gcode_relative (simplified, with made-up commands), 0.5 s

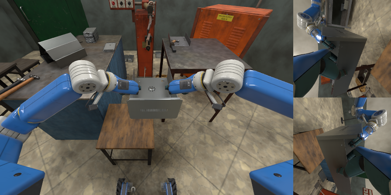R 508 -121 877, 64 1 -77, -1 100 0, 0, tips 16 41 124, 22 51 126, 4 52 125. L 506 67 877, 64 0 -77, 0 100 0, 0, tips 15 -42 123, 21 -53 125, 4 -53 125. Base. Head 0 46. Camera 135 0 1222, 70 0 -72, 0 -100 0

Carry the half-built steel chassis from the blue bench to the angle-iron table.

T1 G91 G1 X0.0 Y-0.4 Z-0.1
T1 M100 (middle) -0.7 2.3 1.0
T2 G91 G1 X0.0 Y-0.4 Z0.0
T2 M100 (middle) -0.1 -0.2 0.1
M100 (base) 0.0 -148.2 -0.1
